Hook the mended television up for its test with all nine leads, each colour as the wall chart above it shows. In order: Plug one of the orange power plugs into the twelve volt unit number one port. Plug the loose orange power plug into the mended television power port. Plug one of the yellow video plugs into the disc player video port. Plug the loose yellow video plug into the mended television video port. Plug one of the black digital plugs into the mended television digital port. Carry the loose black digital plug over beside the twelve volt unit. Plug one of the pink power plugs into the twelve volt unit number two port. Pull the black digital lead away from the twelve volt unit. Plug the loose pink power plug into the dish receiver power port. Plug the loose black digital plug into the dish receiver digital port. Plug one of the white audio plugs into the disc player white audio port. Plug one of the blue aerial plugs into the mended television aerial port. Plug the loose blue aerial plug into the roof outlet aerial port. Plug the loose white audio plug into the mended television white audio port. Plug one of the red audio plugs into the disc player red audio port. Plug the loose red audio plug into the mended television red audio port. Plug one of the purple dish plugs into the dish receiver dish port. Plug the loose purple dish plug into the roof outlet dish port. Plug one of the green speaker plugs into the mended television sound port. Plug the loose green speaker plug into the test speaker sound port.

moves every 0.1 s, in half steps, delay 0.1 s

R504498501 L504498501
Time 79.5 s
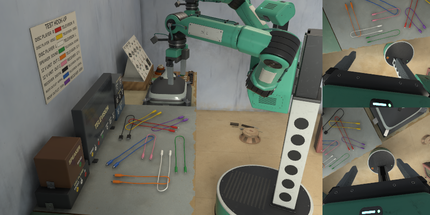C526 R541585652501600500545500589110e614544709 L516599524500600500545500589110e592557473

B502502505
B508506518
B515512535
B521517549
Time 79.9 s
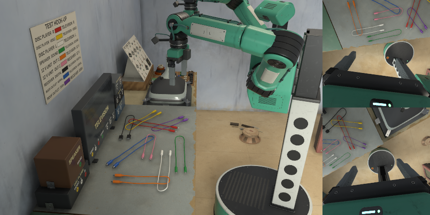C526 R538584648501600500542500591110e609544707 L517599519500600499541501591110e594557471

B525521559
B528522565
B527522564
B525520559
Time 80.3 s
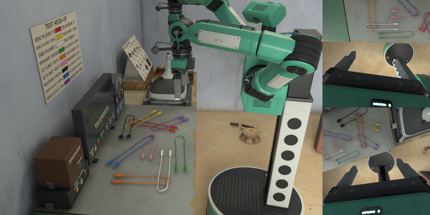C526 R515585621501600500525499597110e578544694 L519600490500600500524500597110e603558459

B520517548
B514512534
B507506517
hold
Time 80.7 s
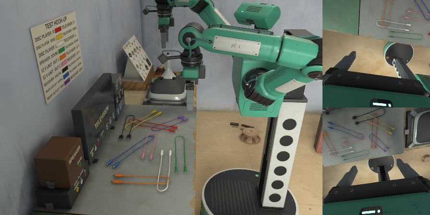C526 R504585600501600501512499599110e554544679 L524600471500600500511500599110e614558450

hold
hold
hold
hold
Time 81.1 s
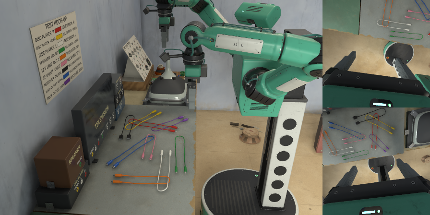C526 R505585601501600500512500599110e553544678 L525599472500600500511500599110e615557450

hold
hold
hold
hold
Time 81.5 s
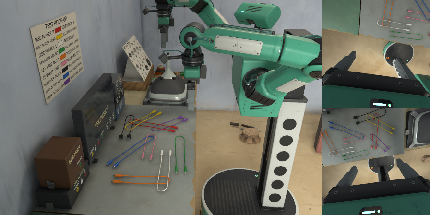C526 R504585600501600500512499599110e553544678 L525600471500600500511500599110e614558450

L504500499
R502500500 L505502495502498500500
L510504494502496500500
L512506495502496500500
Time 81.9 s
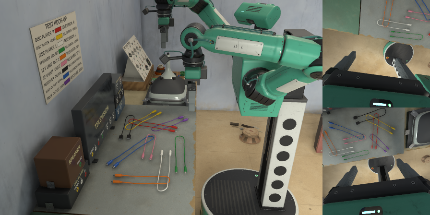C526 R504585600501600500512499599110e553544678 L525600470500600501510499599110e615558450

L514508493502496500500
L517510490504494501500e514524487
L519514488506492501500e515530483
L519518488506492501500e516530483
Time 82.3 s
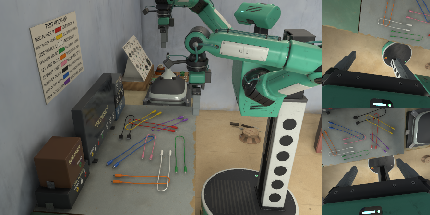C526 R504585600501600500512500599110e553544678 L528603468499600503506497600110e618562448

L519520490506492501500e516532483
L521522491506492501500e515538481
L520526493506492499500e515540481
L520530495508492500500e513544481
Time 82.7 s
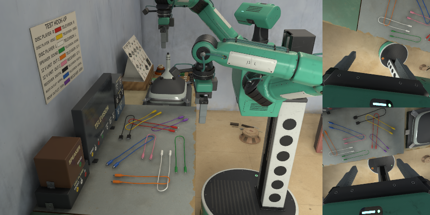C526 R504585600501600500512500599110e553544678 L532608465498600508500492600110e622569444

L519532498508494500500e511550480
L516534502508494500500e509552480
L513536505510494500500e505558479
L512536511510494500500e503558480
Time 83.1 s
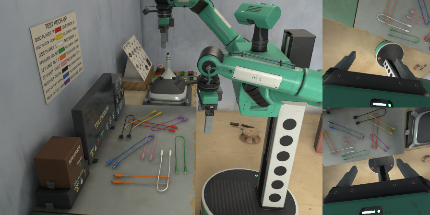C526 R504585600501600500512500599110e553544678 L535616465497599515494485599110e626580440

L510536517508496500500e496556483
L505536520508498500500e492560482
L502536523508500500500e488560483
L499534529508500500500e481556485
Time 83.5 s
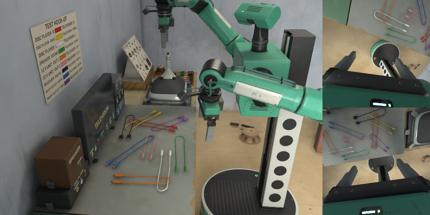C526 R504585600501600500512500599110e553544678 L537625468496597522492477597110e626593436

L498530534506502499500e477554486
L497528538506502499500e470552488
L494526542504504499500e468552488
L493522544502506500500e461546490
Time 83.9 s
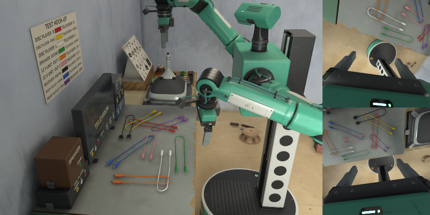C526 R504585600501600500512500599110e553544678 L535632475497596528493472596110e622605433

L493518546502506500500e461538492
L491514545501506502500e458532494
L491510545500506502500e456528495
Re499504496 L492506548498506501500e453524497
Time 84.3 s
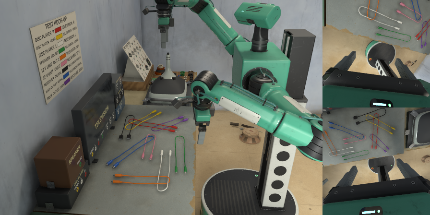C526 R504585600501600500512499599110e553544678 L533636485497596529498471596110e614614431

Re499500496 L495504546495508503500e455518499
Re498498500 L494502542495508505500e457510500
L496500540495506503500e460504503
L497496538493506502500e460498503
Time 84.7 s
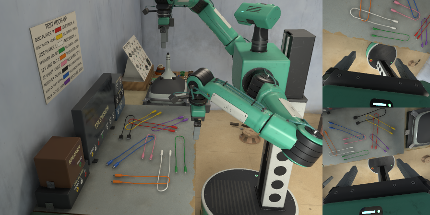C526 R504585600501600500512500599110e553544678 L531638494497597525504475597110e604618431

L498496534491506504500e460496504
Re499502496 L498494533490504506500e462496503
L501494529490504506500
L502492525491504504500
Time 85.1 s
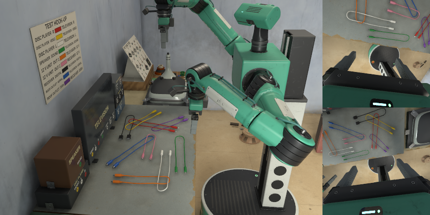C526 R504585600501600500512499599110e553545678 L530637502495598519508482598110e595617431

L502494523491504504500
L502492519490502506500
L502492515490502506500
L503492513493502504500e481482503
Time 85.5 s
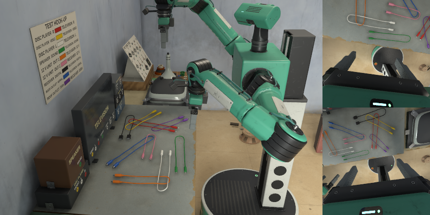C526 R504585600501600500512499599110e553544678 L530636506491599511511489599110e589614432

L503492513493500504500e484484504
Re496502499 L505494512493500504500e489480503
L504494507493500504500e493482504
L503492505493500504500
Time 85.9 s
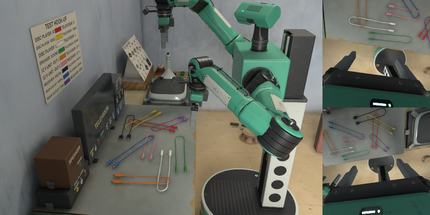C526 R504585600501600500512500599110e553544678 L530635508489599506511495599110e586611433

L505492505493500502500
L505494505496500501500
L503496505498500501500
hold
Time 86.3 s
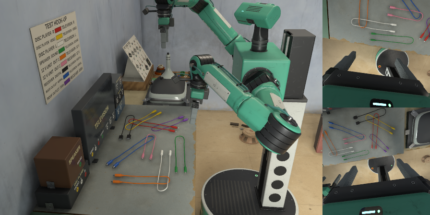C526 R504585600501600500512499599110e553544678 L530634509487599502511499599110e584608433

L504498501500500502500
hold
hold
hold
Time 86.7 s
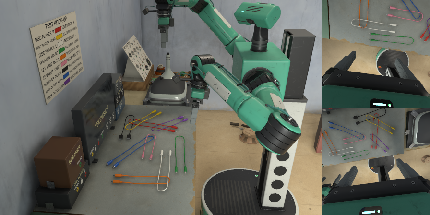C526 R504585600501600500512499599110e553544678 L530634509486599502511500599110e584608433

hold
L501498502
L503496503
L503496505
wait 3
R514514518 L481510495500500502500
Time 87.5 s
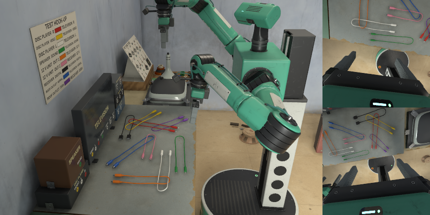C526 R504585600501600500512499599110e553544678 L530634509486599502511500599110e584607433

R528532536500500502500 L454526487499500504496
R540548555501500504500 L430538483500500508500
R546558563501500506500 L417546479501500513484e498500501
R550560566501500506500e531516576 L411550476501500515500
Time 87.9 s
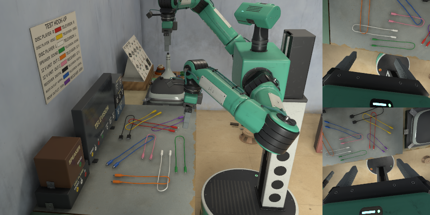C526 R509592607499600501512499599110e555546688 L521639506483599502511500599106e583608433

R550560566501500504500e533518574 L411548476501500515483
R550562566501500504500e534520572 L411550476501500513500
R550562566501500506500e534526572 L409550476501500515484
R552560566501500506500e536530571 L409550476501500515500e471500507
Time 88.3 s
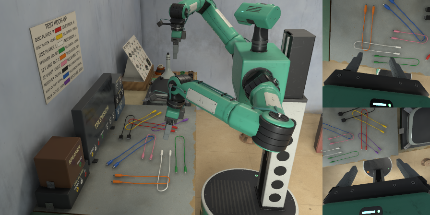C526 R520606621495600501512499599110e563550705 L501651501475597503511500599074e580607434

R551562568501500504500e537532567 L409550477502500515483e467500510
R550562566501500504500e539536565 L409552476502500515500e464494512
R550562566501502504500e542540564 L411552476501500515487e459494515
R550562566501500504500e544544564 L413554478501498515500
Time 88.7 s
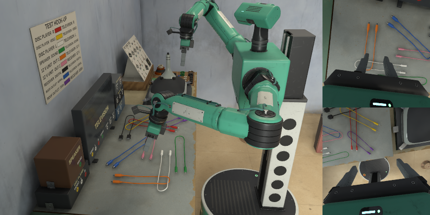C526 R530620636490600501512500599110e572557720 L481663495465594504511500599041e573606436

R546558563501500504500e543546560 L413554478501498515500
R537546550501500504500e537540548 L415556479501500515500
R526532535e527530533 L420556480502500515500e454520520
R516516518 L438548483501500513500e463524516
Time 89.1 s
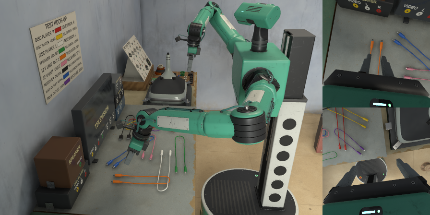C526 R540633649487599502512500599110e581566733 L462675490456590504510500599028e563605440

L460536488500500508500
L481516495501500506500
hold
hold
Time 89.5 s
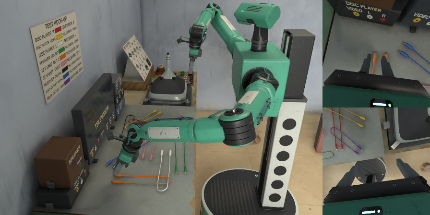C526 R542635651487599502512500599110e583568736 L451684487451587505510500599028e557609443

L501496502
hold
hold
hold
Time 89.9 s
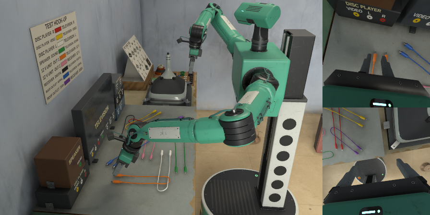C526 R542635651487599502512500599110e583568735 L451684487450587505510500599028e557609443

R503498503 L502496500
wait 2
L502498500
hold
L500512500
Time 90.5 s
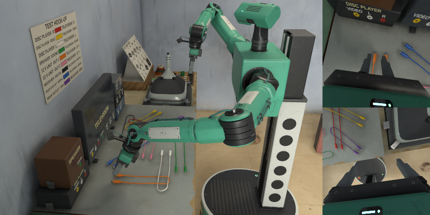C526 R542635651487599502512500599110e583568736 L451684487450587505510500599028e557609443

L498536500
L498552500
L498552500
L500542500
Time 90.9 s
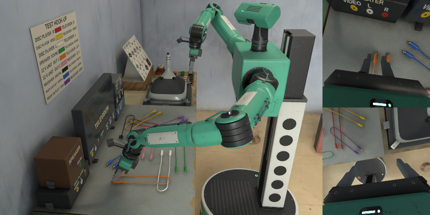C526 R542635651487599502512500599110e583568736 L451692486451587505510500599028e555611444

L502526500
L503512503
hold
hold
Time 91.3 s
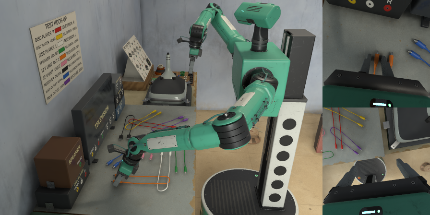C526 R542635651487599502512500599110e583568736 L450697486450586505510500599028e554612445

L502504500500500498472
hold
L502504499
hold
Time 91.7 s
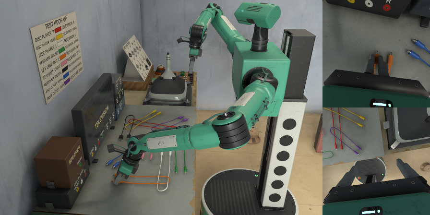C526 R542635651487599502512500599110e583568736 L450697487450587505510500599011e553613445

hold
hold
L504476499e504486499
L509444498
L518404502
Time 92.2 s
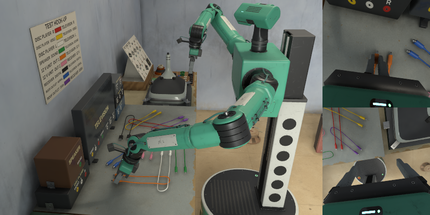C526 R542635651487599502512500599110e583569736 L451694486451587505510500599011e554611445

L533384506
L552384507500500502500
L568390509501500506500e567492471
L576394510501500511500
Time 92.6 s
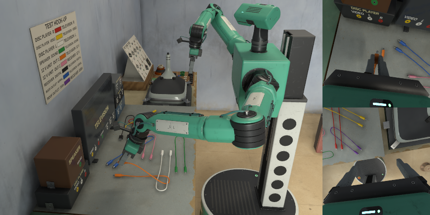C526 R542635651487599502512500599110e584569736 L460671487449586505510500599011e565609439

L578398511501500513500
L578398511502500515500
L576394510502502517500
L563388511502502519500
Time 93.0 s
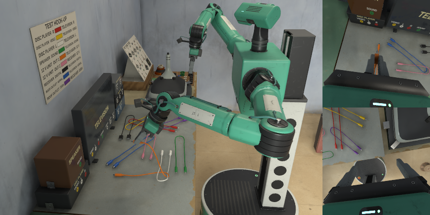C526 R542635651487599502512500599110e583568736 L476648490440580506510500599011e582612433

L545380511503500521500
L516374510503500521500
L492370508502500523500
L477368509502500523500
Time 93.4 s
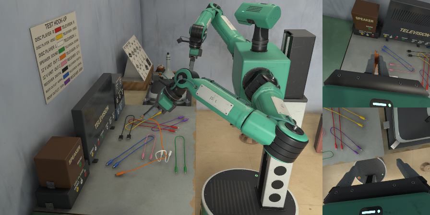C526 R542635651487599502512500599110e583568736 L483622492428569508511500599011e590615432

L473368508502500523500
L474366506502500523500
L478366507502500523500e471458509
L486366507502500525500e477454511
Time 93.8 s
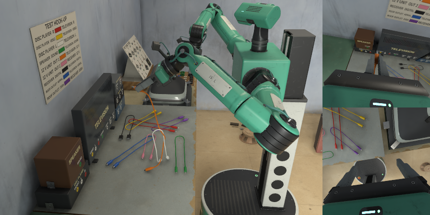C526 R542635651487599502512500599110e583568736 L477593493418556509511500599011e583608433

L495368513502500525500
L503388538503500519500
L507412564502500515500
L508446568
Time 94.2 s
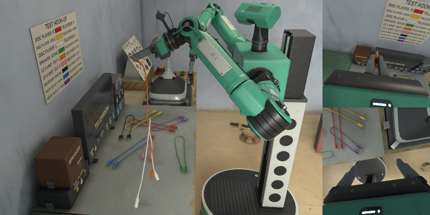C526 R542635651487599502512499599110e583568736 L476567498410542510511500599011e577598436

L508476558
L506492532
hold
hold
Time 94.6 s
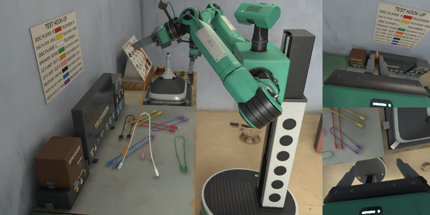C526 R542635651487599502512500599110e583568736 L477562508409540510511500599011e571591440

hold
hold
hold
hold
